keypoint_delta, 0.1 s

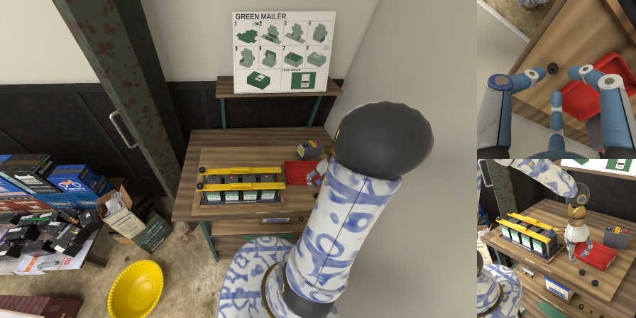R 325 583 380, -1 100 -1, -23 1 97, 36, tips 0 -26 147, 23 13 147, -23 13 147. Base. Camera 1548, 0 74 67, 100 0 0

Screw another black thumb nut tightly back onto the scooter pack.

R556531492512500509493500493i500500499m500500500
